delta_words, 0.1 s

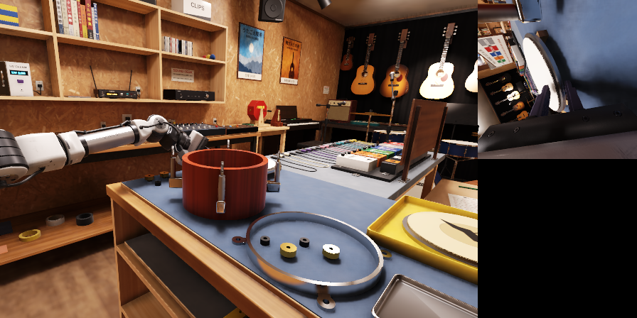R -63 219 813, 78 52 34, -48 85 -21, 29. Base. Camera 263, 1 24 97, 100 -5 0

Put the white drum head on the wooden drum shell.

R up 5 tipaway 1 tipright 2 B500500500
